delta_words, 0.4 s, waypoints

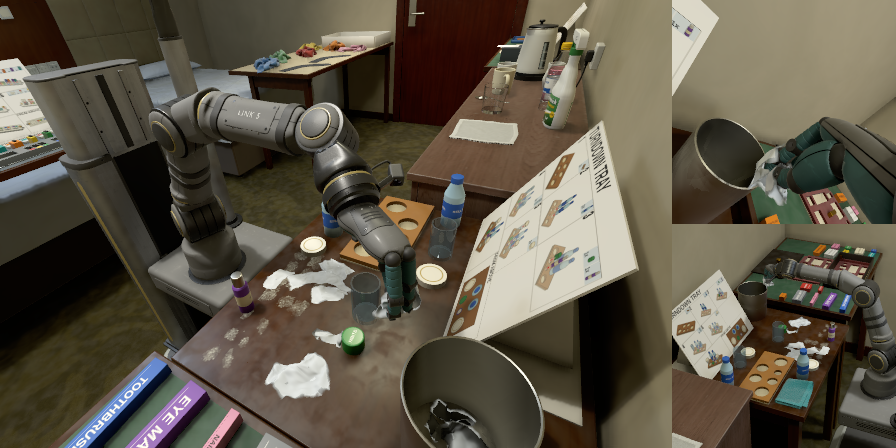R 50 275 228, 15 92 -36, 27 -39 -88, 0, tips 11 34 105, 21 38 104, 2 39 106. Base. Camera 481, -4 58 81, 100 7 0

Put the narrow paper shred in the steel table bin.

R right 61 down 29 near 56 tipnear 8 ccw 12 tipright 1 open 1t503516494i495492496m501495498 B500500500
